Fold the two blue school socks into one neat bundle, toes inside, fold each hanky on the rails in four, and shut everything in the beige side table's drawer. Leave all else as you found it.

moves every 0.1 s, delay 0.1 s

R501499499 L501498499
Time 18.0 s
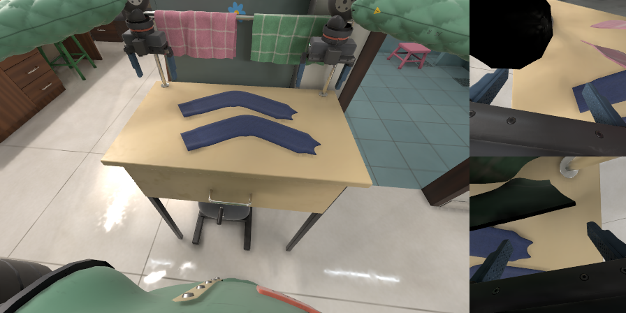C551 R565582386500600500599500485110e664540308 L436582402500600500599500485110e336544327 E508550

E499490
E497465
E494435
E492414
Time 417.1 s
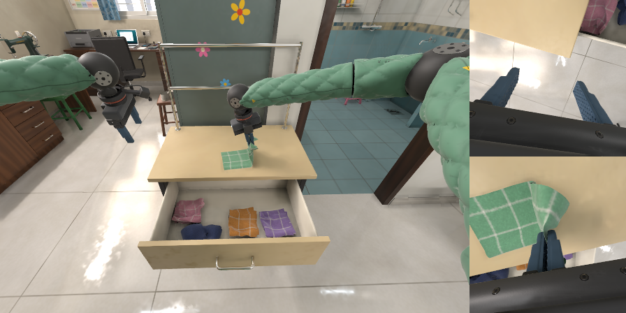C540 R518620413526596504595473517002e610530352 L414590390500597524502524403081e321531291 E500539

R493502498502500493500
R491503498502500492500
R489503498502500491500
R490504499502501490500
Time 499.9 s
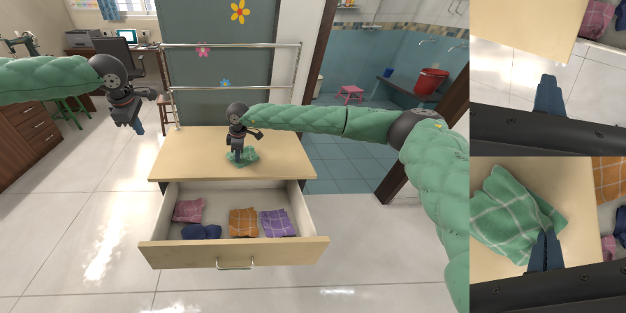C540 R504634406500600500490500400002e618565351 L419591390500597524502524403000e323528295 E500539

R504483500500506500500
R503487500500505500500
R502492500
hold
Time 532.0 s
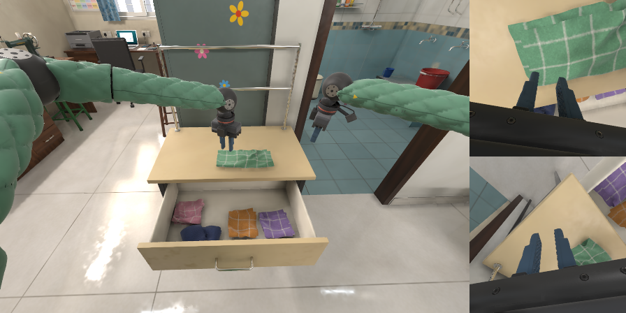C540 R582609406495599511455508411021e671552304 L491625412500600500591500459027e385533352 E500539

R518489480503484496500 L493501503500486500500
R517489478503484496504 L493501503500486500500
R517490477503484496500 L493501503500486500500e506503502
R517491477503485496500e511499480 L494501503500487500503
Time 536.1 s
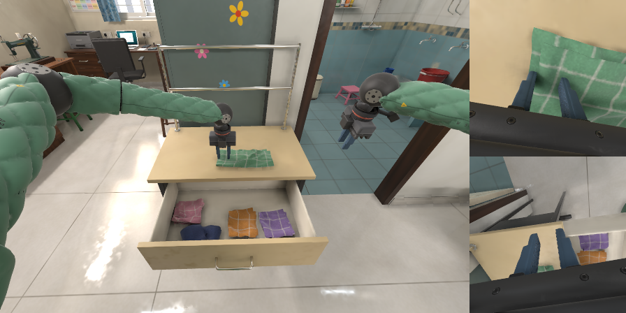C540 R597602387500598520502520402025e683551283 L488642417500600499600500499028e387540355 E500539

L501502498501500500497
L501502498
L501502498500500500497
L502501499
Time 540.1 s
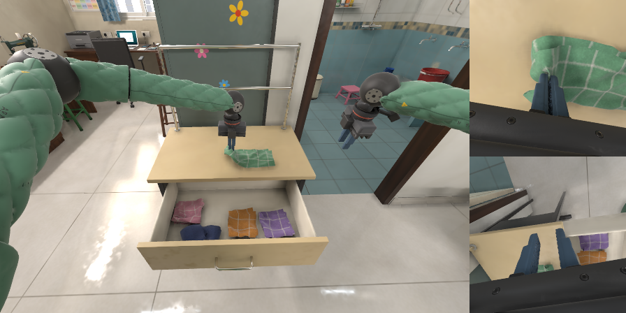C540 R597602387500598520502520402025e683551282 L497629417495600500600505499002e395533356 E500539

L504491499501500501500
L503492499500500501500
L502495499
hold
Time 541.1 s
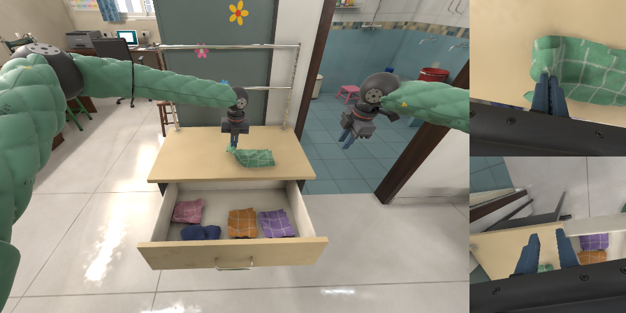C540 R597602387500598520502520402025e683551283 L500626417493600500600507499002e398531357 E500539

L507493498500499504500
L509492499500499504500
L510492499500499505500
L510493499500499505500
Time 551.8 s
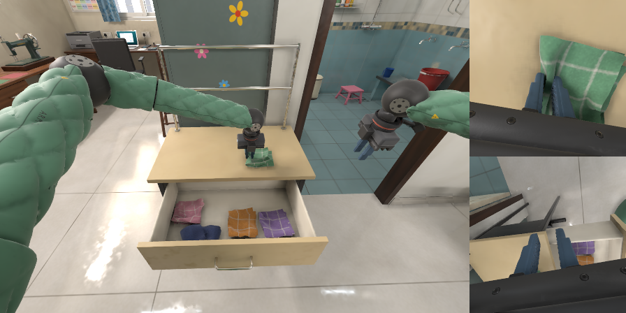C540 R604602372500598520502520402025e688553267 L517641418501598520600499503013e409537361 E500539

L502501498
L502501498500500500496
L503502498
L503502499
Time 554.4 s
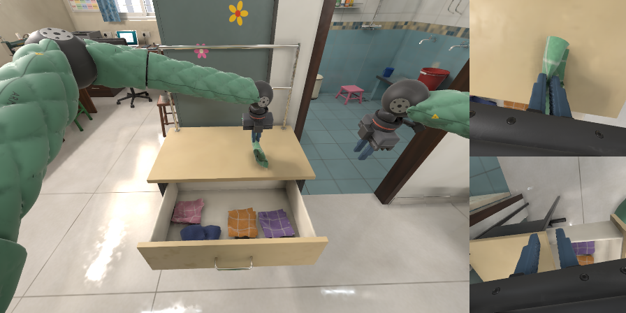C540 R604602372500598520502520402025e688553267 L521614412503598520600496502007e405523357 E500539

L489485480500501497500e484497495
L488488479500501496500e483500495
L487490480500501497500
L489494483500501498500
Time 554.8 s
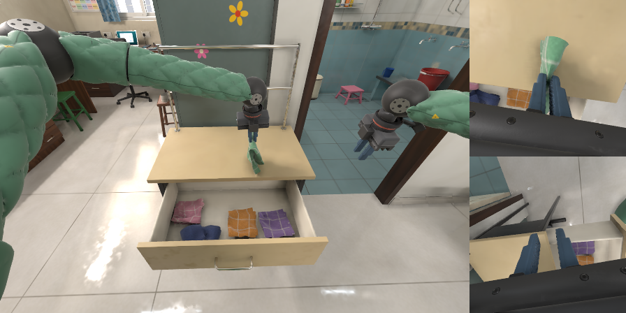C540 R604602372500598520502520402025e688553267 L517609404508598520600492500007e396520354 E500539

L492495488
L495497493500500499500
hold
hold
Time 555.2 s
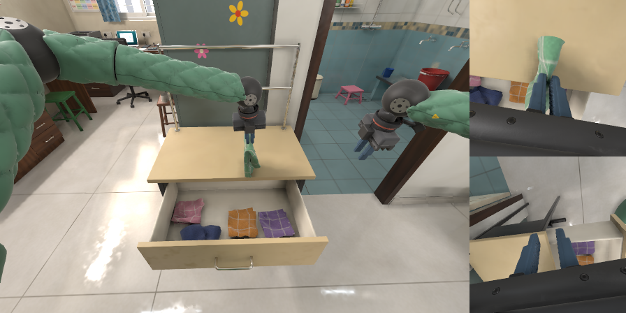C540 R605602372500598520502520402025e688553267 L515608401510597520600490500007e393520353 E500539

hold
hold
hold
hold
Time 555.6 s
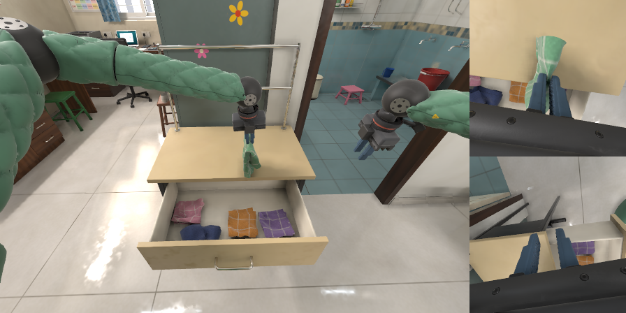C540 R604602372500598520502520402025e688553267 L515608401510597520600490500007e393520353 E500539

hold
hold
hold
hold
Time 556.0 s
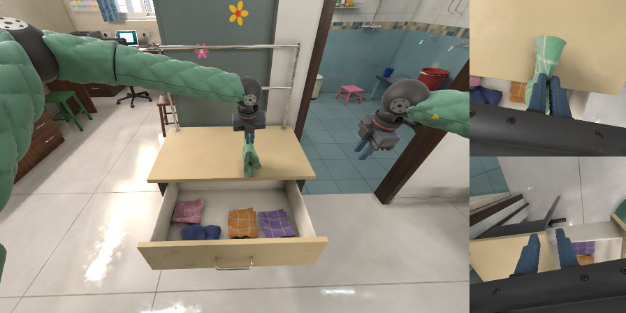C540 R604602372500598520502520402025e688553267 L515608401510597520600490500007e393520353 E500539

hold
hold
hold
hold
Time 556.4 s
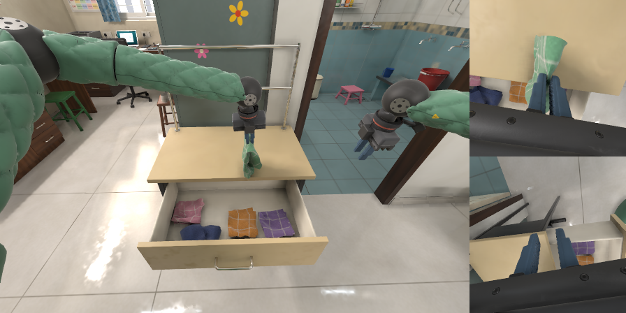C540 R604602372500598520502520402025e688553267 L515608401510597520600490500007e393520353 E500539

hold
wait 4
L498496501499500500500
L496493502
L492488504498500500500
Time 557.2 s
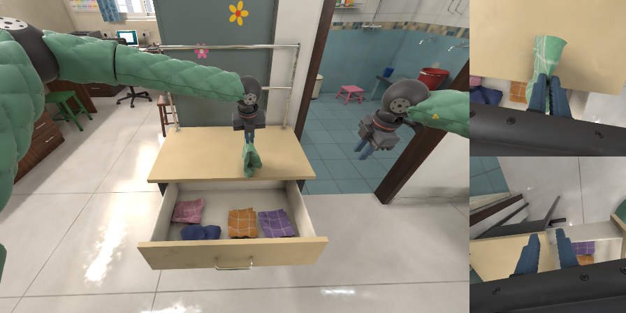C540 R604602372500598520502520402025e688553267 L514607402509598519600490500007e392520353 E500539

L490485506498500500500
L487483509497500499500
L485483510497500499500e495500498
L483485511497500500500
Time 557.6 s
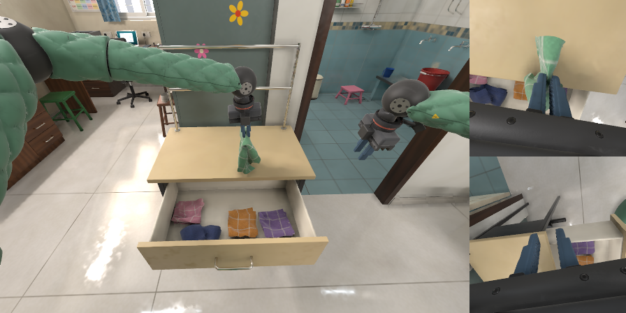C540 R604602372500598520502520402025e688553267 L510601405510598515599490500007e389519351 E500539

L483489510497500500500
L481494511497500500500
L478497512498500499500
L476499513
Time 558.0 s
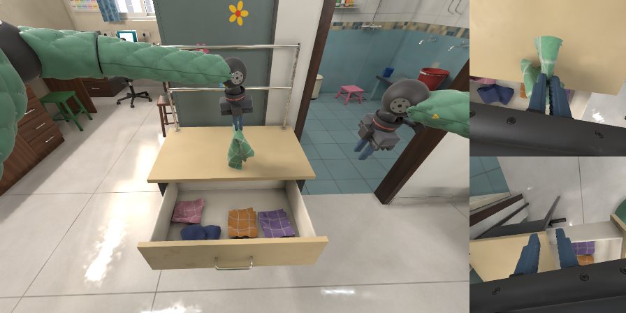C540 R604602372500598520502520402025e688553267 L502599411511599511599489500007e384520349 E500539

L474499514499500499500e490509498
L472499515499500499500e489508497
L472499514499500498500e488510497
L473500512e489511497
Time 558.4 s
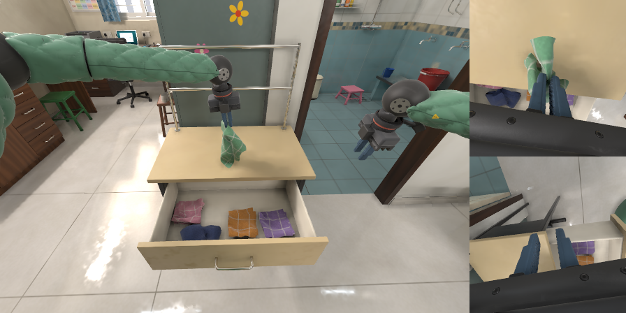C540 R605602372500598520502520402025e689553267 L491599417513599510599487500007e377523347 E500539

L476500511499500499500e492510498
L481501509499500499500
L487501506499500498500
L496503502500500496500
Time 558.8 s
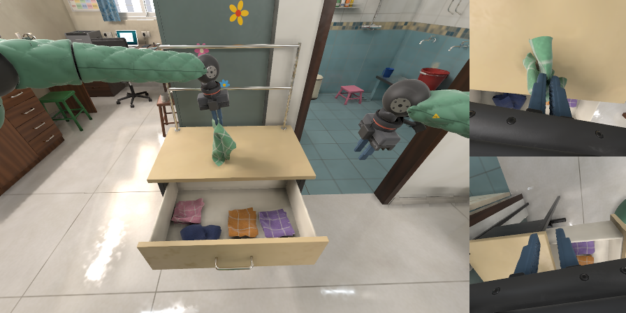C540 R605602372500598520502520402025e689553267 L484600421515599508599485500007e372525345 E500539

L503506500500500493500
L510512499500501491500
L515517498501501490500
L520521498501501489500e503526507
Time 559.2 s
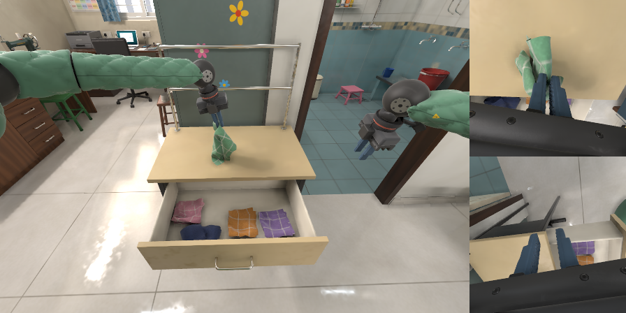C540 R605602372500598520502520402025e689553267 L487605421526596508597474500003e370532345 E500539

L522521499500501489495e506526508
L522518499500501489500e507526508
L522515498501501489500
L522511498501501489500
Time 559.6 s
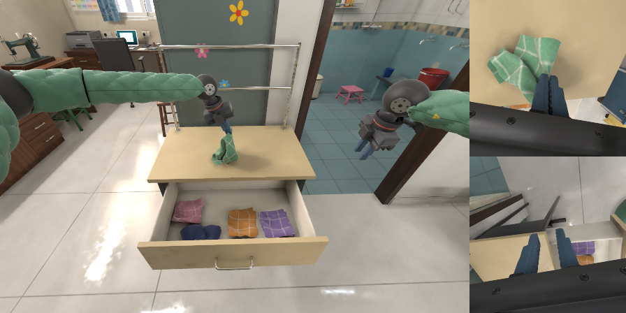C540 R605602372500598520502520402025e689553267 L497613421541591508591459498002e371541347 E500539

L522509499501500489500
L523509499500500489500
L524508499500501489500
L524507499501501489500e511524507
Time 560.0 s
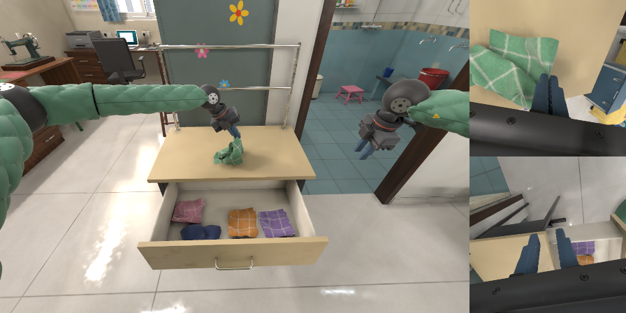C540 R605602372500598520502520402025e689553267 L507617421554584507584446497002e372551348 E500539

L522508499501501490500
L520507498500500493500
L516506499500500495500
L512504499
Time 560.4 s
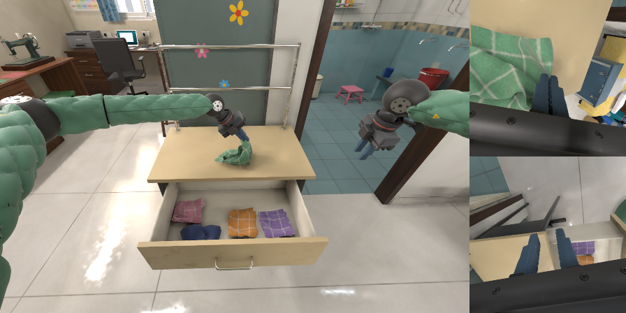C540 R605602372500598520502520402025e689553267 L516621421563578507578438497002e375557350 E500539

L507503499501500498500
L503500499501500498500
hold
hold
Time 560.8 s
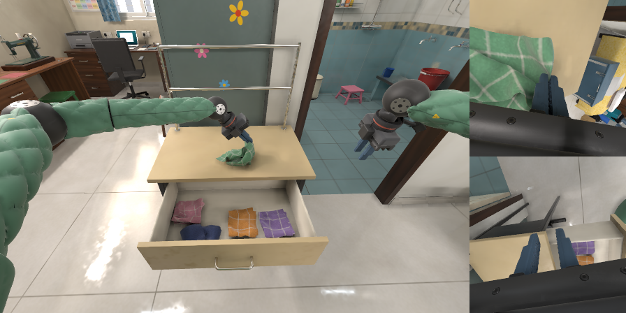C540 R605602372500598520502520402025e689553267 L518622421564576507577436496002e376559350 E500539

hold
L503503499499500503500
L506507499499500507500
L508511500500499510500
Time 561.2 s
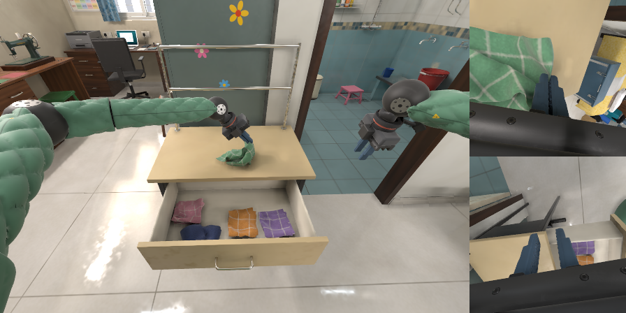C540 R605602372500598520502520402025e689553267 L519624421561579507579439497002e379558352 E500539

L508511501501499510500e527489513
L508511500500499509500e528489512
L506509500500499509513e527492511
Re498500506 L504506499500499507500
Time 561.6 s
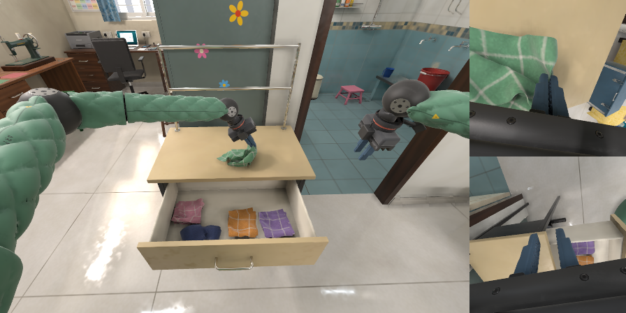C540 R605602372500598520502520402025e688553267 L523629421550587508587451498002e388552356 E500539

L501503499500500505528
L499498499500500504500
L497496499500500505500
L496489499500500505500
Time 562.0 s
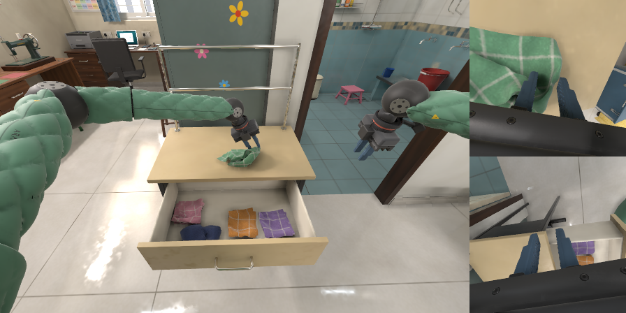C540 R604602372500598520502520402025e689552267 L523630421543590508590457498030e391549357 E500539

L494484498499499505500
L489477497499499507500
L485474497499499509500
L479480496498500510500
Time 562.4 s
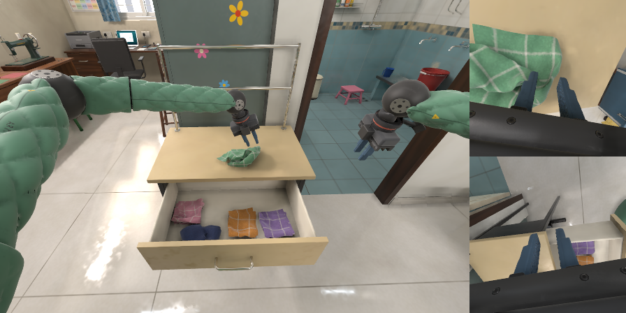C540 R604602372500598520502520402025e688552267 L519622421534594507594466499030e392541357 E500539

L474490496498500510500e505485500
L468497495498500510500
L464497494498499510500
L460498493497499510500
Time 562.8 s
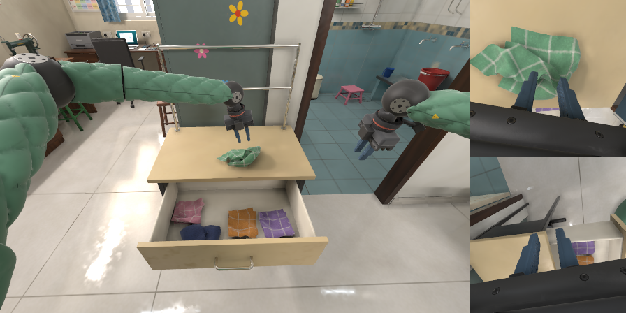C540 R604602372500598520502520402025e688552267 L506620419520598504598480501030e389534354 E500539

L461499492498500510500e493493496
L464502492498501509500e493495496
L467504493498501508500e494499497
L470510494498501507500e497502499
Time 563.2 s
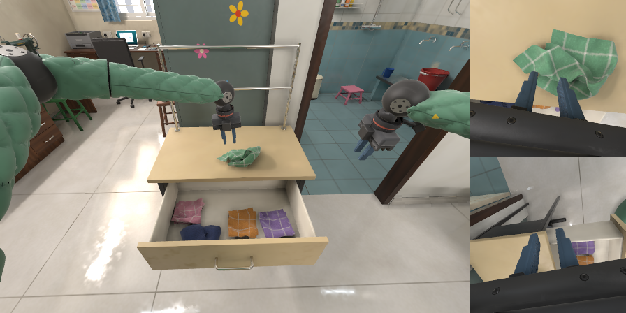C540 R605602372500598520502520402025e689552267 L492621417508600502600492501030e383531352 E500539

L472515494499502506500
L478514495499502505500
L484511496
L492504498500500502500
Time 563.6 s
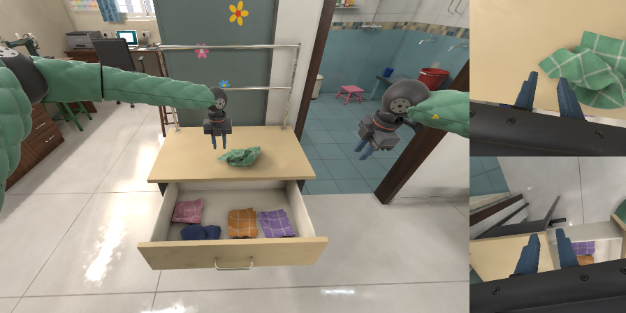C540 R605602372500598520502520402025e689552267 L483627415501600500600499498030e380532350 E500539

L497501499500500501500
hold
hold
L498503499500499500500
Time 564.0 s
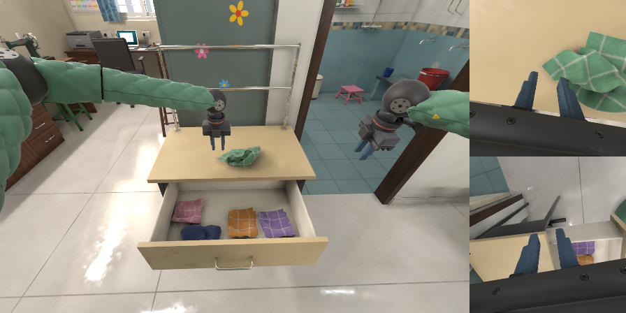C540 R605602372500598520502520402025e689552267 L482628415500600500600500498030e380532350 E500539

L498509499500497500500
L498515500500496499500
L498516500500496499500
L498518500500497500500e509511506
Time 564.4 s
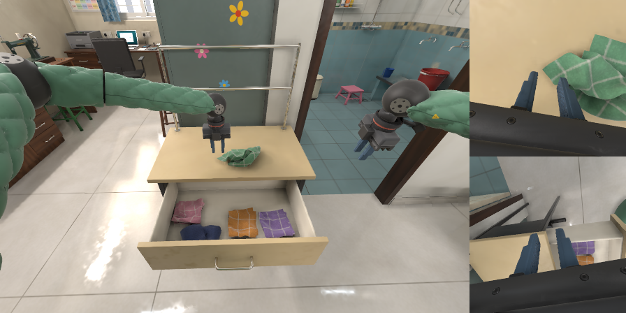C540 R605602372500598520502520402025e689552267 L482633415501600500600499503030e380535351 E500539

L499517499
L500515499
L499512499
L499506499
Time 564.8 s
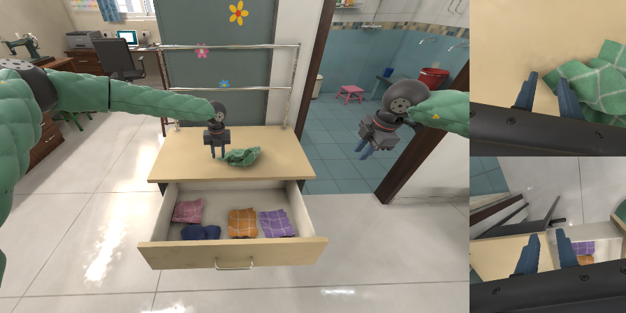C540 R605602372500598520502520402025e689552267 L482640416500600499600500504030e382538352 E500539

hold
hold
hold
L499499499
L499500499
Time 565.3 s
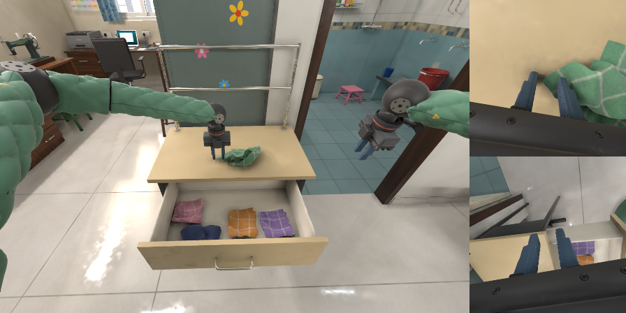C540 R605602372500598520502520402025e689552267 L482641416500600500600500504030e382538352 E500539

L499501499
L499501499
L499501499
L499501499
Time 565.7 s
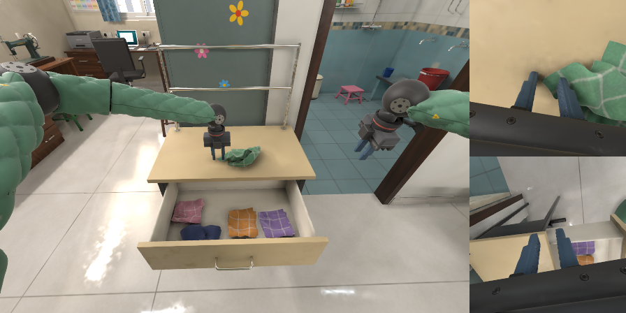C540 R605602372500598520502520402025e689552267 L482642416500600500600500504030e382539352 E500539

L499501499500500500496
L500501499
L501501499500500500492
L501501499
L501501499500500500494
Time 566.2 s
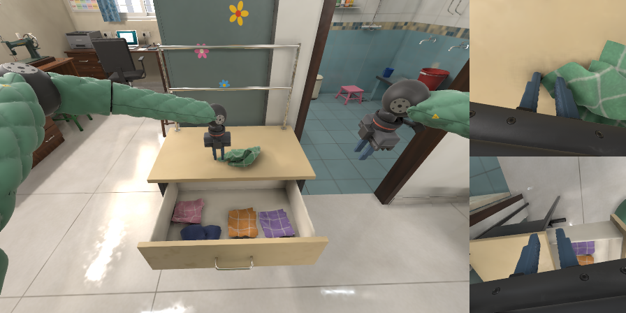C540 R605602372500598520502520402025e689552267 L482642416500600500600500504022e382539353 E500539

L501501499
L501501499500500500496
L501501499
L501501499500500500497
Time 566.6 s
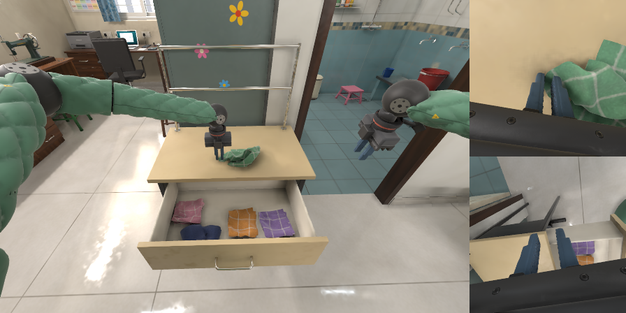C540 R605602372500598520502520402025e689553267 L483642416501600500600499504012e383540353 E500539

L501501499
L501501499500500500497
L502501499
hold
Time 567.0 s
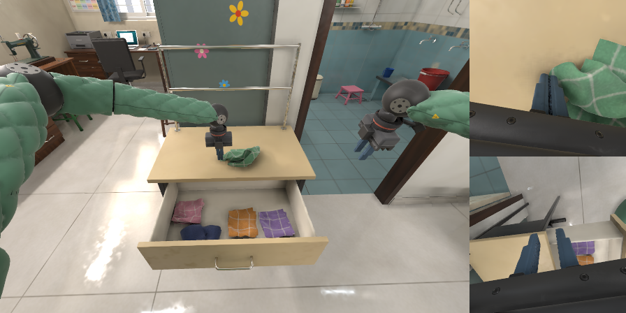C540 R605602372500598520502520402025e689553267 L484642416501600500600499504002e383540353 E500539

L501501499
L501501499
hold
hold
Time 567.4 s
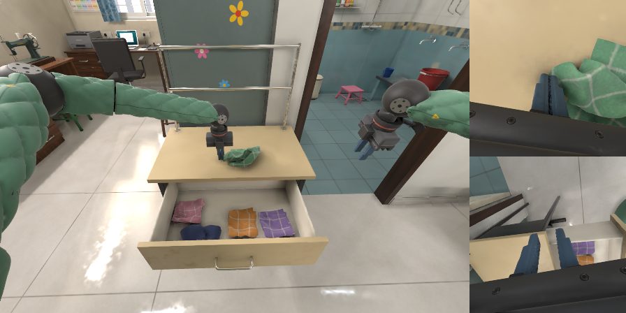C540 R605602372500598520502520402025e689553267 L485642416501600500600499504002e384540353 E500539

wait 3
L501496499
L503490499
L505481499
L507474500501499501500
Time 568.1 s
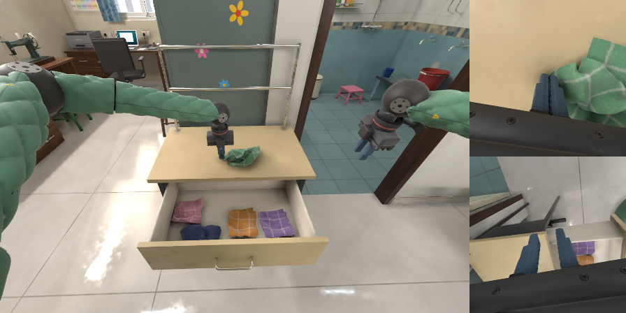C540 R605602372500598520502520402025e689552266 L486638416501600499600499504002e384538353 E500539

L510468501e512487503
L513464501e515486504
L514464501500501500500e515488504
L514464502500503500500e515489504
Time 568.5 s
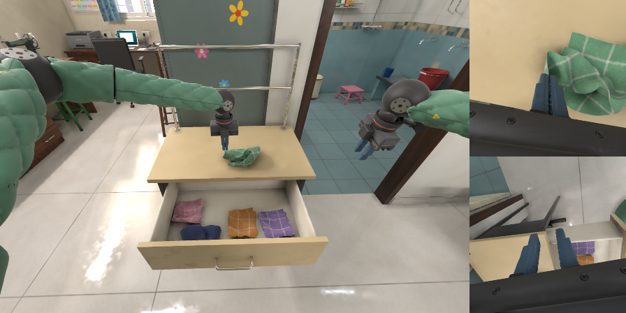C540 R605602372500598520502520402025e689552267 L491625417500600500600500505002e387531353 E500539

L516463502501506500500e517487504
L519464502501508500500
L520465502502508500500
L521466503502508500500
